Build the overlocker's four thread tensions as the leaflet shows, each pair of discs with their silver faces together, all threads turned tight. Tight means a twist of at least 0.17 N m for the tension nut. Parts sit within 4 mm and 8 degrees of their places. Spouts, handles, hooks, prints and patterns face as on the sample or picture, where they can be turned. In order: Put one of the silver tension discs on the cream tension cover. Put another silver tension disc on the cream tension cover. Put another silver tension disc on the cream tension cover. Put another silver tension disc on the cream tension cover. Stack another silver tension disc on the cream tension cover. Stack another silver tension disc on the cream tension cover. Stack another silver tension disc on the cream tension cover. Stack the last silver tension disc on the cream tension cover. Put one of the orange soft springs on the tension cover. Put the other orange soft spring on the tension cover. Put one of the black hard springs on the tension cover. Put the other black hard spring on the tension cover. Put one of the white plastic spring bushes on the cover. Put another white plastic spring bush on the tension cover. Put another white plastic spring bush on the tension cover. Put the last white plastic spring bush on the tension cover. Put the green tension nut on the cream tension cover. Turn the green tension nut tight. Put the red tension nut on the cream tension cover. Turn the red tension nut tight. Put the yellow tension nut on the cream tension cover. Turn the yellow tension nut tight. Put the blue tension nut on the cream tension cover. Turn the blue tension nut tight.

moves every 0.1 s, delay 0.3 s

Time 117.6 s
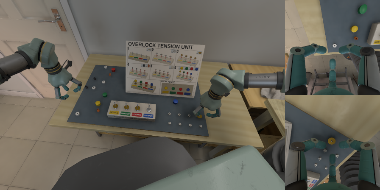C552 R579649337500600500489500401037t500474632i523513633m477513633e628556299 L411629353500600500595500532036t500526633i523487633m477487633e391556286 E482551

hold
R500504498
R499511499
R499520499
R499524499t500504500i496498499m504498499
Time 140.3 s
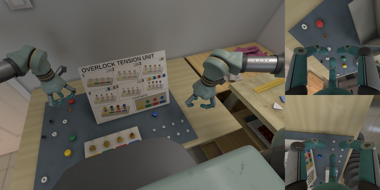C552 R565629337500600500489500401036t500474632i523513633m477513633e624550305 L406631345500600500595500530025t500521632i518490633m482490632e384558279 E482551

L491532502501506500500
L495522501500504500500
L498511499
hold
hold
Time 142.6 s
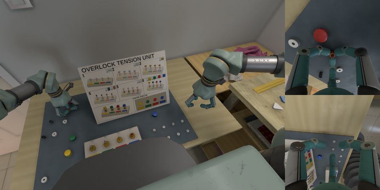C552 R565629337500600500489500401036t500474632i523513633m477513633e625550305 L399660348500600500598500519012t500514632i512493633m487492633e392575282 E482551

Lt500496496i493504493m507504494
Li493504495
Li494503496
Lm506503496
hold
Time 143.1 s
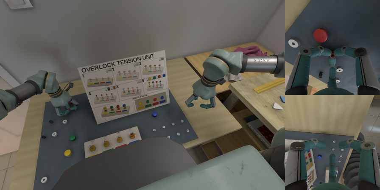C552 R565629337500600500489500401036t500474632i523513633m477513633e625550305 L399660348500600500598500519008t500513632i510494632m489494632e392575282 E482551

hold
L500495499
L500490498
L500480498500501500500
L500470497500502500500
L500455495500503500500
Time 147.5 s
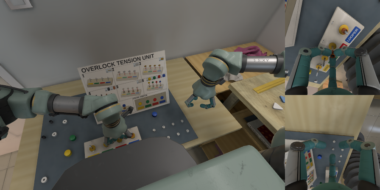C552 R565629337500600500489500401036t500474632i523513633m477513633e624550305 L475643303500600500598500481008t500512631i510495632m489494631e406570294 E482551

Lt500502500i502499500m498499500
L499502499t500503500i503498500m497498500
Lt500504500i504498500m496498500
Lt500505500i505496500m496497500
Lt500504501m497497501
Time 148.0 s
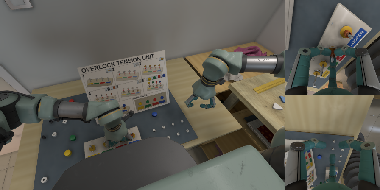C552 R565629337500600500489500401036t500474632i523513633m477513633e624550305 L475650302500600500598500480011t500514632i512494632m488494632e407575293 E482551

Lm498498501
L500496499
L500491499t500501500e500497501
L499483499i501500501e500492502
L499473499e498485503
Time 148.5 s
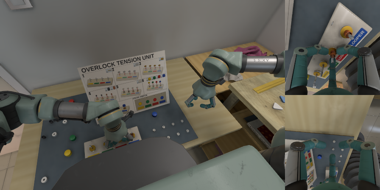C552 R565629337500600500489500401036t500474632i523513633m477513633e624550305 L475651303500600500598500480023t500520632i517490632m483490632e407575293 E482551

L492467501e492479501
L475470506e478477493
L457478510e465479483
L444487514e458482475
L439492515e458485471
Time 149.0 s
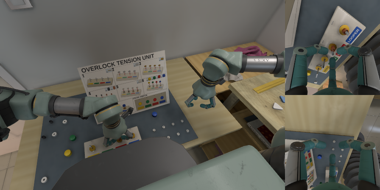C552 R565629337500600500489500401036t500474632i523513633m477513633e624550305 L475643303500600501598500480025t500521632i518490633m483490632e406570293 E482551

L437496516
L437497516
R500499499 L437498516
L437498516
L437499516
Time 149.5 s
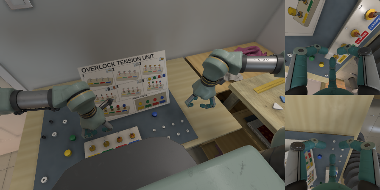C552 R565629337500600500489500401036t500474632i523513633m477513633e624550305 L449636310501600500598499480025t500521632i518490633m483490632e385561280 E482551

L437499517
L437499516
L437499516
L438501516
L438504516
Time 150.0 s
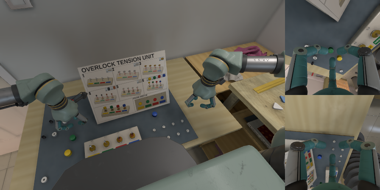C552 R565629338500600500489500401036t500474632i523513633m477513633e624550305 L424636317501600500598499480025t500521632i518490633m483490632e375558269 E482551

L439508516500500501500
L442513515
L450521513
L462525509
L477524505
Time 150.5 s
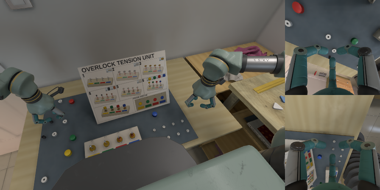C552 R565629338500600500489500401036t500474632i523513633m477513633e625550305 L394638325501600500598499481025t500521632i518490633m483490632e371557262 E482551

L489517502
L497509500
hold
hold
hold
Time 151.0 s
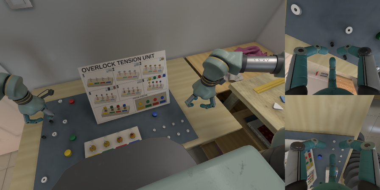C552 R565629337500600500489500401036t500474632i523513633m477513633e625550305 L381648329500600500598500480025t500521632i518490633m483490632e372562264 E482551

hold
hold
L501499499
hold
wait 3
L500499499
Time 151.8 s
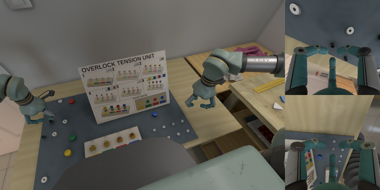C552 R565629337500600500489500401036t500474632i523513633m477513633e625550305 L381649329500600500598500480025t500521632i518490633m483490632e373563264 E482551

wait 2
L500502499
L500507499
L500515499
L500521499
L500523499
L499521499t500496500i496502500m503502500
L500515499t500495500i495502500m504502500
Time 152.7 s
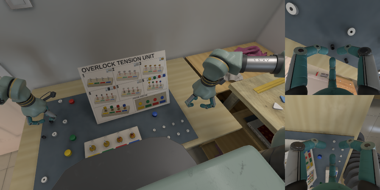C552 R565629338500600500489500401036t500474632i523513633m477513633e625550305 L381652329500600500598500480025t500521632i518490633m483490632e373564264 E482551

L500509499t500495500i495502500m504502500
L500504499t500496500i495503499m504502500
Lt500496500i495503499m504503500
Lt500496500i495503500m504503500
Lt500501500i498501500m500501500
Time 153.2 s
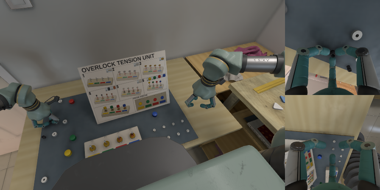C552 R565629337500600500489500401036t500474632i523513633m477513633e625550305 L381660329500600500598500480014t500515632i513492633m487492633e375570266 E482551

Lt500499499i498501498m503501498
L500499498t500497497i495503495m506503495
Lt500495496i494504494m508504494
Li494503496m507504495
Lt500496498
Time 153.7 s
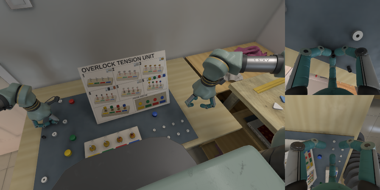C552 R565629338500600500489500401036t500474632i523513633m477513633e625550305 L381660329500600500598500480010t500514632i510494632m488493633e375570266 E482551

hold
hold
L500495499
L500490499
L501480498
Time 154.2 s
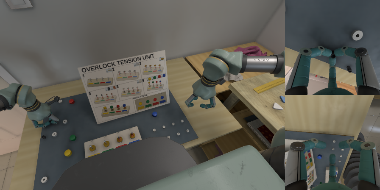C552 R565629337500600500489500401036t500474632i523513633m477513633e625550305 L381660329500600500598500480009t500513632i510495631m489494632e375570266 E482551

L504471496
L513459492
L523454487
L535456480
L544464475
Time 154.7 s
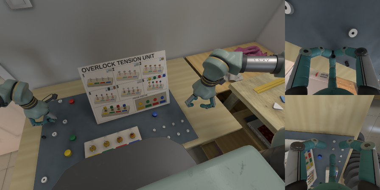C552 R565629337500600500489500401036t500474632i523513633m477513633e625550305 L383651328500600500598500481009t500513632i510495631m489494632e373564264 E482551

L551475470
L554484469
L556492468
L556496468
L557498467
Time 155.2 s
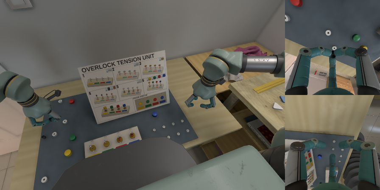C552 R565629338500600500489500401036t500474632i523513633m477513633e625550305 L399637319500600501598501480009t500513632i510495631m489494632e369556260 E482551

L557499467
L557500467
L556501468
L552502470
L546504473
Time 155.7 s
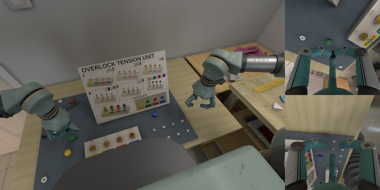C552 R565629338500600500489500401036t500474632i523513633m477513633e624550305 L427636304500600500598501480008t500513632i510495631m489494632e372558264 E482551

L534505480
L522506486
L511504493
hold
Lm505504497
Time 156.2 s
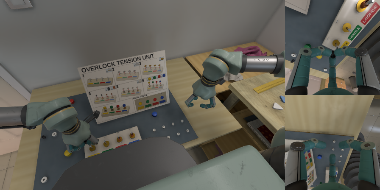C552 R565629338500600500489500401036t500474632i523513633m477513633e624550305 L445638294500600500598500481008t500513632i510495631m489494632e379562273 E482551

hold
hold
hold
hold
Li495503497m506504496
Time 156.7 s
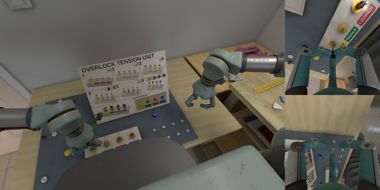C552 R565629338500600500489500401036t500474632i523513633m477513633e624550305 L447639293500600500598500481009t500513632i510495631m489494632e381564275 E482551

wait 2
L499500498
L498501498
L498503498
L498504498
L499505499
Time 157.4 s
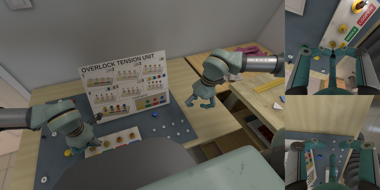C552 R565629338500600500489500401036t500474632i523513633m477513633e624550305 L447639293500600500598500480009t500513632i510495632m489494632e381564275 E482551

L499506499
L500508499
L500510499
L500516499
L500520499t500497498i496502498m505503497
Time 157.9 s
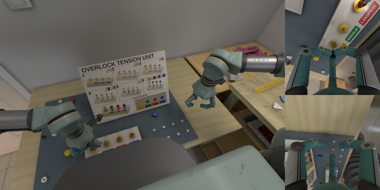C552 R565629338500600500489500401036t500474632i523513633m477513633e624550305 L446641293500600500598500481009t500513632i510495632m489494632e381566274 E482551

L499518499t500499499i499501499m502501499
L499512498t500501500i501500500m499500500
L499506498t500502500i502499500m498499500
Lt500503500i503498500m497498500
Lt500504500i503498500m496498500
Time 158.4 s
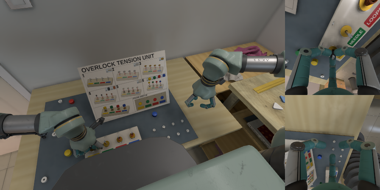C552 R565629338500600500489500401036t500474632i523513633m477513633e624550305 L446649293500600500598500480009t500514632i510495632m489494632e382570274 E482551

L500499499t500505500i506496500m495497500
hold
hold
L500492499m499499500
L499484499
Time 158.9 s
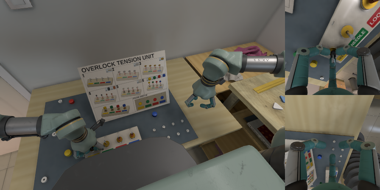C552 R565629338500600500489500401036t500474632i523513633m477513633e624550305 L446650293500600500598500480019t500519632i514492632m484492632e382571274 E482551

L498473500
L494467500
L478469504
L458476508
L442485512
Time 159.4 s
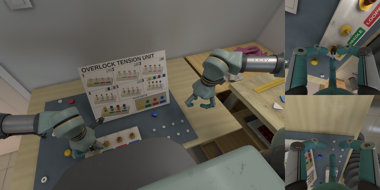C552 R565629338500600500489500401036t500474632i523513633m477513633e624550305 L446646293500600500598500481025t500521632i518490632m482490632e381569274 E482551

L436492513
L434496513
L434498514
L434499514
L435501514
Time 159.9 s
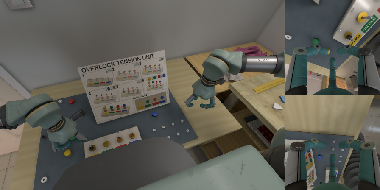C552 R565629338500600500489500401036t500474632i523513633m477513633e624550305 L429637297500600500598500480025t500521632i518490632m482490632e371558262 E482551

L435506513
L437511513
L443519512
L453525510
L470526506
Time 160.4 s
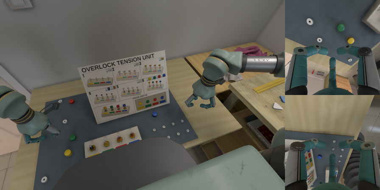C552 R565629338500600500489500401036t500474632i523513633m477513633e624550305 L400637304500600500598500481025t500521632i518490632m482490632e364555248 E482551

L485521503
L496512500
hold
hold
hold
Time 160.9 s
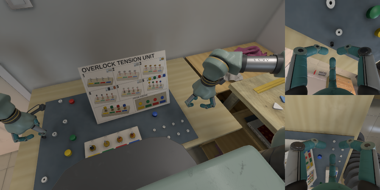C552 R565629338500600500489500401036t500474632i523513633m477513633e625550305 L381648308500600500598500480025t500521632i518490632m482490632e364560246 E482551

hold
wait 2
L500502499
L500507499
L500515500
L501521500
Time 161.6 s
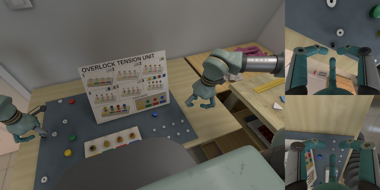C552 R565629338500600500489500401036t500474632i523513633m477513633e625550305 L381649308500600500598500480025t500521632i518490632m482490632e364560246 E482551

L501523500
L500521499t500496500i497501500m504502500
L500515499t500495500i496502500
L500509499t500495501i496502501m504502500
L501504499t500496501i496502501m504502500
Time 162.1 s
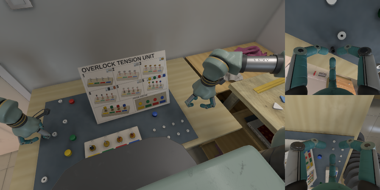C552 R565629338500600500489500401036t500474632i523513633m477513633e625550305 L381658308500600500598500480024t500520632i517490632m482490632e365565248 E482551

Lt500497500i496502500m504502500
Lt500496500i495503500m504502500
Lt500496500i495503500m504503500
Lt500500499i499501499m501501499
Lt500498497i496502496m504502496
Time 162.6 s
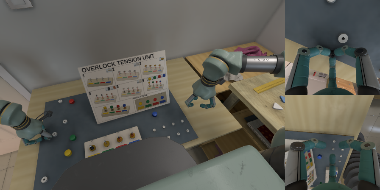C552 R565629338500600500489500401036t500474632i523513633m477513633e625550305 L381660308500600500598500480012t500514633i512493633m488493633e365566249 E482551

Lt500496496i494504494m507504494
Li493504495
hold
hold
L500495499
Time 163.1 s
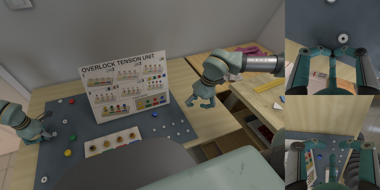C552 R565629338500600500489500401036t500474632i523513633m477513633e625550305 L381660308500600500598500480009t500513632i511494632m489494632e365566249 E482551

L500489499
L502478498
L506467498
L517457497
L530452496
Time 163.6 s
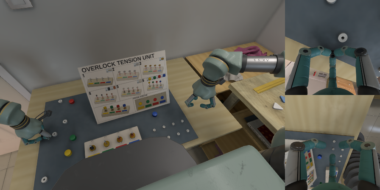C552 R565629338500600500489500401036t500474632i523513633m477513633e625550305 L381657308500600500598500480009t500513632i511494632m489494632e365565248 E482551

L545457493
L555466491
L562478490
L565486490
L567494490
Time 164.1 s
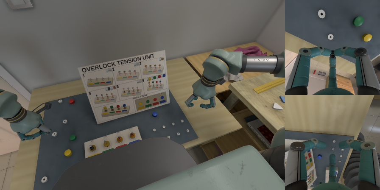C552 R565629338500600500489500401036t500474632i523513633m477513633e625550305 L393641307500600500598500480009t500513632i511494632m489494632e363557247 E482551

L568497490
L568499490
L568499490m506502497
L567500490
L567501490
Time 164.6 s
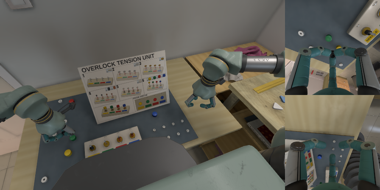C552 R565629338500600500489500401036t500474632i523513633m477513633e624550305 L425636303500600500598500480009t500513632i511494632m489494632e371558262 E482551

L563502490
L557503491
L543505492500500499500
L528505495
L513504496
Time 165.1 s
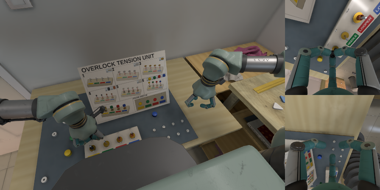C552 R565629338500600500489500401036t500474632i523513633m477513633e624550305 L453637299500600500598500480009t500513632i511494632m489494632e387564281 E482551

hold
hold
hold
hold
hold
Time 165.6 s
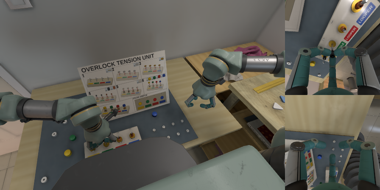C552 R565629337500600500489500401036t500474632i523513633m477513633e624550305 L461639297500600500598500481009t500513632i511494632m489494632e393566286 E482551

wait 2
L499500499
L500501499
L500503499
L500504499
L499505499
L499506499
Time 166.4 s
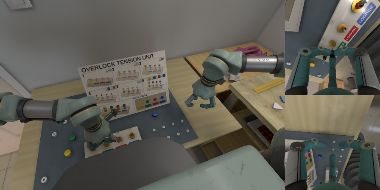C552 R565629338500600500489500401036t500474632i523513633m477513633e624550305 L461640298500600500598500481009t500513632i511494632m489494632e393567286 E482551

L500508498
L500511498
L500516499
L499520499t500497498i495503496m504502497
L499518499t500499499i498501499m502501499
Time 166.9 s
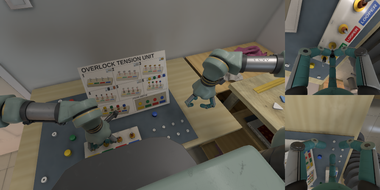C552 R565629338500600500489500401036t500474632i523513633m477513633e624550305 L461643297500600500598500480009t500513632i511494632m489494632e393569285 E482551

L500512499t500501500i501500500m499500500
L500505499t500502500i502499500m498499500
Lt500503500i503498500m497498500
Lt500504500i503498500m496498500
L499499499t500505500i505497500m495497500
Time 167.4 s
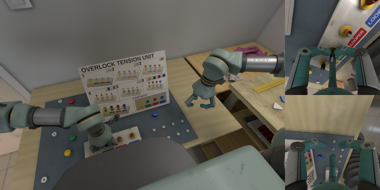C552 R565629338500600500489500401036t500474632i523513633m477513633e624550305 L461650298500600500598500481012t500514632i512493633m488494632e394574285 E482551

Lt500504500
Li503498500
hold
hold
hold
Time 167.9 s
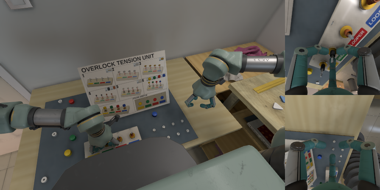C552 R565629338500600500489500401036t500474632i523513633m477513633e624550305 L461650298500600500598500481023t500520632i517490632m483491632e394574284 E482551

Lt500501501m499499501
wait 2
L499492499
L499484499
L498473499
L493467501
L477469510
L460477519t500502500i502499500m498499500
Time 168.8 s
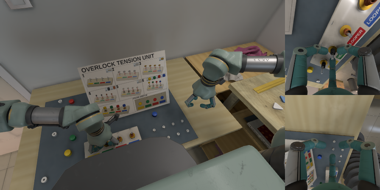C552 R565629338500600500489500401036t500474632i523513633m477513633e624550305 L461647298500600500598500480026t500521633i518490632m482490633e394572285 E482551

L446486526
L440492529i502499500
L438495530
L438497531
L439499531
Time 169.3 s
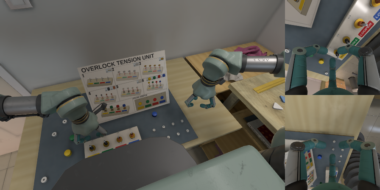C552 R565629338500600500489500401036t500474632i523513633m477513633e624550305 L446637305500600500598500481029t500523633i520489632m480489633e385562280 E482551

L439501530
L439505530
L440510529
L446519526
L455526521
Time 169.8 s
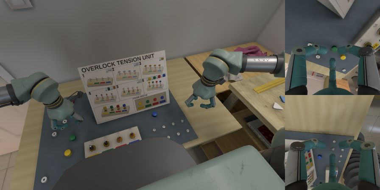C552 R565629338500600500489500401036t500474632i523513633m477513633e624550305 L419637319501600500598499481030t500523633i520489633m480489633e375557269 E482551

L471526513501500501500
L485522506
L495512501
L499505499
hold
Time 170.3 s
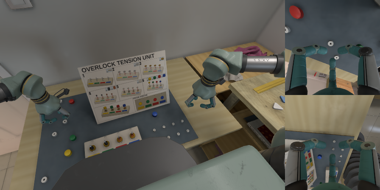C552 R565629337500600500489500401036t500474632i523513633m477513633e625550305 L399647329500600500598500481030t500523633i520489633m480489633e375562268 E482551

hold
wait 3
L501499499
hold
hold
hold
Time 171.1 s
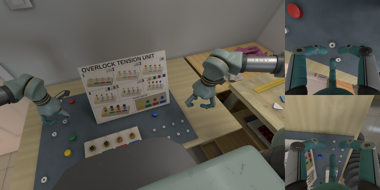C552 R565629337500600500489500401036t500474632i523513633m477513633e625550305 L399649329500600500598500481030t500523633i520489633m480489633e375563268 E482551

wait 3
L499502499
L499507499
L499516499
L500522500
L500524500
L500522500t500495500i496502500m504502500
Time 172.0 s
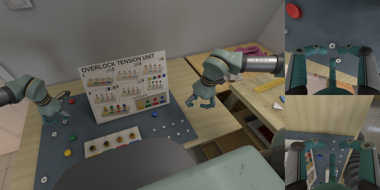C552 R565629338500600500489500401036t500474632i523513633m477513633e625550305 L399651329500600500598500481030t500523633i520489633m480489633e376564268 E482551

L499516499t500494500m505503500
L500510498500500500500i496502500
L500504499t500496500i496502500m505503500
Lt500497500i496502500m505503500
Lt500496500i496503500m502501500
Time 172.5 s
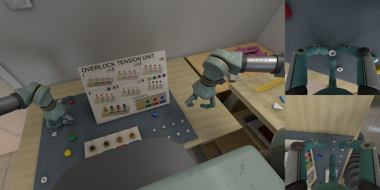C552 R565629337500600500489500401036t500474632i523513633m477513633e625550305 L399660330500600500598500481021t500518633i517490633m484491633e378570269 E482551

Lt500500499i499501499m502501498
Lt500499498i497502497m504502497
Lt500497497i494503495m507504495
Li495502497m506503497
Lm505503497
